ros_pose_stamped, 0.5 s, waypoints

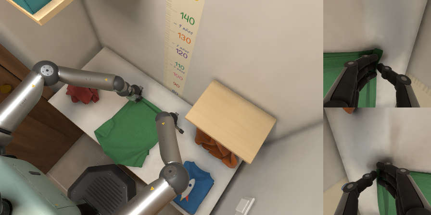R 694 -127 32, 37 0 -93, -93 0 -37, 2, tips 0 -8 144, 23 7 146, 0 11 147, -23 7 146. L 694 134 32, 37 -1 -93, 93 0 37, 3, tips 0 8 144, 23 -8 146, 0 -13 147, -23 -6 145. Base. Camera 371 -287 1176, 28 21 -94, 62 -78 1
right_pose: {position: {x: 0.6937, y: -0.1271, z: 0.0322}, orientation: {x: -0.693, y: 0.695, z: -0.133, w: 0.136}}
right_gripper: {position: 0.0018}
right_thumb: {thumb_x: 0.0000, thumb_y: -0.0083, thumb_z: 0.1438}
right_index: {index_x: 0.0230, index_y: 0.0073, index_z: 0.1459}
right_middle: {middle_x: 0.0000, middle_y: 0.0113, middle_z: 0.1472}
right_ring: {ring_x: -0.0230, ring_y: 0.0075, ring_z: 0.1457}
left_pose: {position: {x: 0.6944, y: 0.1339, z: 0.0316}, orientation: {x: 0.696, y: 0.693, z: 0.132, w: 0.135}}
left_gripper: {position: 0.0028}
left_thumb: {thumb_x: 0.0000, thumb_y: 0.0080, thumb_z: 0.1437}
left_index: {index_x: 0.0230, index_y: -0.0076, index_z: 0.1459}
left_middle: {middle_x: 0.0000, middle_y: -0.0125, middle_z: 0.1473}
left_ring: {ring_x: -0.0230, ring_y: -0.0063, ring_z: 0.1452}
base: {forward: 0.0000, left: 0.0000, turn_left: 0.000}

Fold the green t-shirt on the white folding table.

right_pose: {position: {x: 0.7001, y: -0.1274, z: 0.0319}, orientation: {x: -0.694, y: 0.696, z: -0.130, w: 0.132}}
right_gripper: {position: 0.0144}
right_thumb: {thumb_x: 0.0000, thumb_y: -0.0180, thumb_z: 0.1453}
right_index: {index_x: 0.0230, index_y: 0.0163, index_z: 0.1468}
right_middle: {middle_x: 0.0000, middle_y: 0.0166, middle_z: 0.1463}
right_ring: {ring_x: -0.0230, ring_y: 0.0160, ring_z: 0.1467}
left_pose: {position: {x: 0.7005, y: 0.1336, z: 0.0316}, orientation: {x: 0.697, y: 0.693, z: 0.128, w: 0.133}}
left_gripper: {position: 0.0148}
left_thumb: {thumb_x: 0.0000, thumb_y: 0.0182, thumb_z: 0.1451}
left_index: {index_x: 0.0230, index_y: -0.0166, index_z: 0.1467}
left_middle: {middle_x: 0.0000, middle_y: -0.0168, middle_z: 0.1464}
left_ring: {ring_x: -0.0230, ring_y: -0.0171, ring_z: 0.1468}
base: {forward: -0.0001, left: 0.0000, turn_left: 0.000}
